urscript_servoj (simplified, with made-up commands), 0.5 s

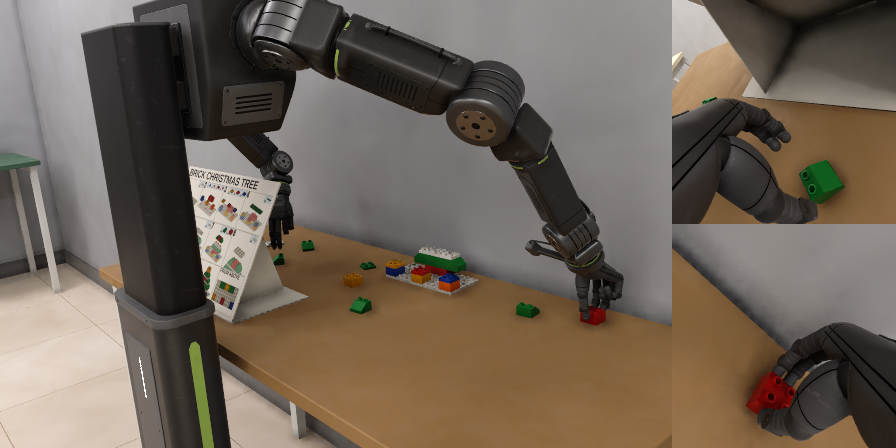R joints 57 52 -113 56 38 -1 65, 522 -443 20, 0 0 -100, 100 2 0, 26, tips 13 18 104, 20 57 105, 5 57 105, -8 34 53, -18 33 48. L joints 66 60 -119 84 128 -53 -127, 329 320 61, 0 0 -100, 56 83 0, 56, tips 12 -5 104, 20 -74 105, 6 -74 106, -9 -34 56, -18 -33 50. Torso joints 849. Base. Camera -491 -1044 506, 58 78 -25, 79 -61 -8
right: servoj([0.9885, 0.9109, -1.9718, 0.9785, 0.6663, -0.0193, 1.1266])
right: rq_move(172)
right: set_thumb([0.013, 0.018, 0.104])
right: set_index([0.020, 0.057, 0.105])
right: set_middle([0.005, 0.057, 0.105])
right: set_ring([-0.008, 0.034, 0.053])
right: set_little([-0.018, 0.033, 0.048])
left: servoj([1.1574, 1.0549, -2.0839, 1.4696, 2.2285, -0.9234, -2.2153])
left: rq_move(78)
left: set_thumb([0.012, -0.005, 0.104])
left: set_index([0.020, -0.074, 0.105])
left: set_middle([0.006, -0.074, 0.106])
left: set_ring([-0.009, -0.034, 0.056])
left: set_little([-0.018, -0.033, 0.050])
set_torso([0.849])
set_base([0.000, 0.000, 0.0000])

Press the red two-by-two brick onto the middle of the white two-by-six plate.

right: servoj([1.0349, 0.9520, -1.9921, 1.0512, 0.6679, -0.0498, 1.1236])
right: rq_move(220)
right: set_thumb([0.015, 0.044, 0.097])
right: set_index([0.018, 0.043, 0.101])
right: set_middle([0.005, 0.044, 0.100])
right: set_ring([-0.008, 0.034, 0.050])
right: set_little([-0.017, 0.034, 0.045])
left: set_middle([0.006, -0.073, 0.106])
set_base([0.000, 0.000, -0.0001])
